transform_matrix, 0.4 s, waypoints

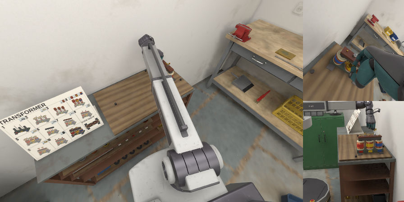R 803 -150 177, 0 5 -100, 23 -97 -5, 0, tips 17 39 104, 20 52 102, 7 33 70, -8 29 65, -17 31 56. Base. Camera 22 148 837, 54 -18 -82, -32 -95 0
matrix: 0.972 0.234 0.003 0.803 0.233 -0.971 0.052 -0.150 0.015 -0.050 -0.999 0.177; gripper: 0.000; thumb: 0.017 0.039 0.104; index: 0.020 0.052 0.102; middle: 0.007 0.033 0.070; ring: -0.008 0.029 0.065; little: -0.017 0.031 0.056
base: 0.000 0.000 0.000

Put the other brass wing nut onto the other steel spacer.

matrix: 0.998 -0.051 0.025 0.805 -0.052 -0.997 0.062 -0.206 0.022 -0.063 -0.998 0.190; gripper: 0.001; thumb: 0.020 0.056 0.092; index: 0.023 0.038 0.091; ring: -0.009 0.029 0.064; little: -0.017 0.031 0.057
